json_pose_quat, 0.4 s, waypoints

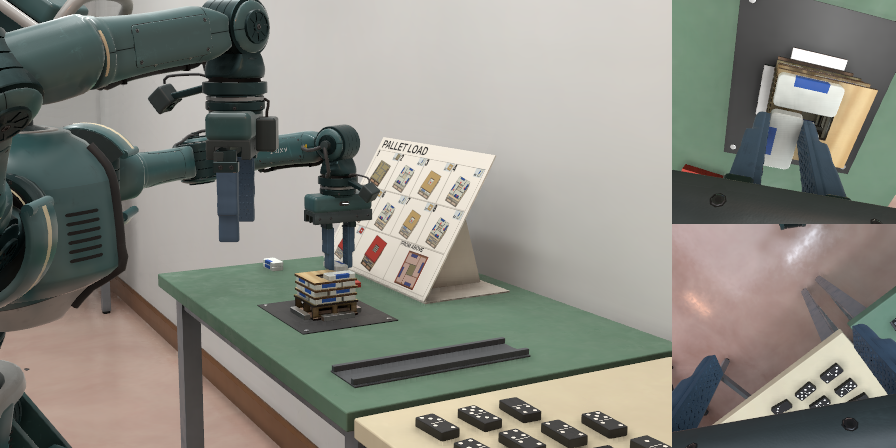R 353 -221 272, 0 0 -100, 0 100 0, 110. L 438 385 90, 1 0 -100, -88 -48 0, 25. Base. Camera 508 -1239 456, -5 98 -18, 100 5 0
{"right": {"position": [0.353, -0.221, 0.272], "rotation": [0.000, 0.000, 1.000, 0.000], "gripper": 0.110}, "left": {"position": [0.438, 0.385, 0.090], "rotation": [0.001, -0.860, 0.511, -0.002], "gripper": 0.025}, "base": [0.000, 0.000, 0.000]}

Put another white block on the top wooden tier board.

{"left": {"position": [0.439, 0.383, 0.082], "rotation": [0.001, -0.860, 0.510, -0.003], "gripper": 0.016}}
